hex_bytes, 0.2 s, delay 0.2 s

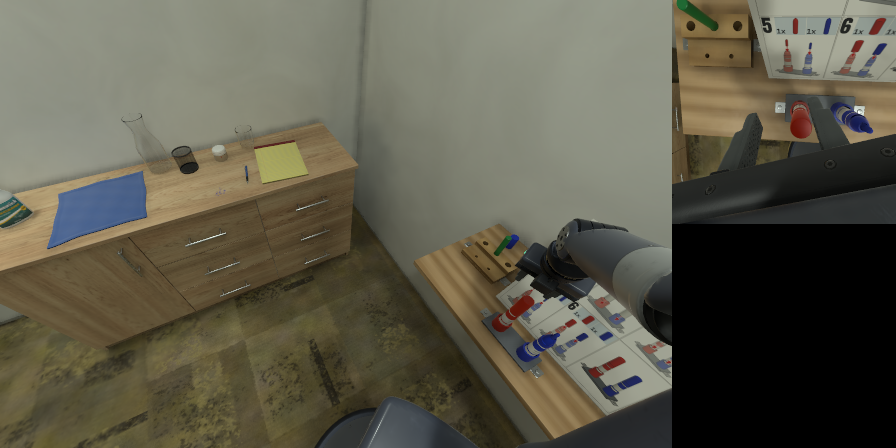R 440 544 299, 24 95 22, 69 0 -73, 50. Base. Camera 732, 0 75 66, 100 0 0

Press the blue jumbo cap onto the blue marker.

9DD6E692C79C8199128C1800800800
